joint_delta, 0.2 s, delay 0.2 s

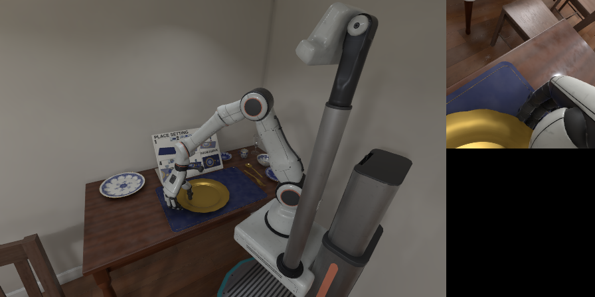R joints -23 24 111 9 48 -98, 499 222 34, 2 -37 -93, -5 93 -37, 41, tips 21 33 176, 31 94 177, 6 95 178, -17 95 173, -39 96 155. Torso joints 453. Base. Camera -213 643 770, 65 -61 -46, -67 -74 4

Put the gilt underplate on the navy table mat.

R553498531692504296515t500498500i498519500m499507500r500508500l500509500
